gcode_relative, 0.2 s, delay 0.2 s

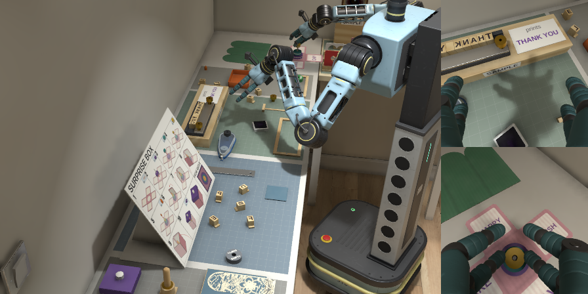R 623 -326 82, 65 -11 -75, -16 -99 0, 19, tips 19 -18 131, 19 18 131, -19 18 131, -19 -18 132. L 471 291 152, 64 9 -77, 14 -99 0, 112, tips 19 66 131, 19 -66 131, -19 -66 131, -19 66 131. Base. Camera -644 1845 1208, 51 -64 -57, -79 -62 0

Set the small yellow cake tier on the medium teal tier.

T1 G91 G1 X0.6 Y0.6 Z-11.4 A0.0 B0.0 C0.0 S19.4
T1 M100 (ring) 0.0 1.0 -1.1
